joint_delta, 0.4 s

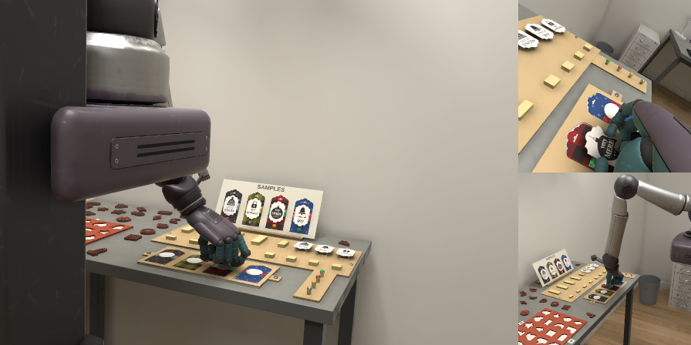R joints -32 73 -12 99 124 -31 -4, 473 33 4, 18 0 -98, -1 -100 0, 16, tips 17 25 106, 17 69 108, 6 43 73, -10 41 65, -21 39 59. Torso joints 832. Base. Camera -393 -373 348, 92 36 -15, 37 -93 6

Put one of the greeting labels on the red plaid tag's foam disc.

R501512501492499502504504t500497500i499502500m500500501r500500501l500500500 B500500500
